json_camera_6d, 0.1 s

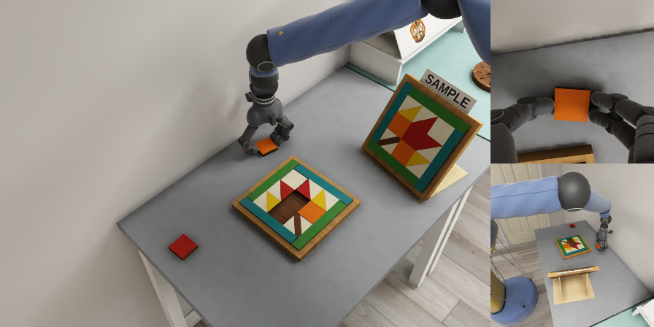R 61 -56 1437, 5 67 74, 85 -42 31, 54, tips 0 -39 163, 15 37 164, -15 37 164. Base. Camera 1045, -6 -67 -74
{"arm": {"position": [0.061, -0.056, 1.437], "rotation": [-0.518, -0.620, 0.589, 0.854, -0.415, 0.314], "gripper": 0.054, "thumb": [0.000, -0.039, 0.163], "index": [0.015, 0.037, 0.164], "middle": [-0.015, 0.037, 0.164]}, "base": [0.000, 0.000, 0.000]}

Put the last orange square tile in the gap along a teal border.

{"arm": {"position": [0.062, -0.056, 1.437], "rotation": [-0.518, -0.620, 0.589, 0.854, -0.415, 0.314], "gripper": 0.042, "thumb": [0.000, -0.032, 0.159], "index": [0.015, 0.032, 0.160], "middle": [-0.015, 0.033, 0.161]}, "base": [0.000, 0.000, 0.000]}
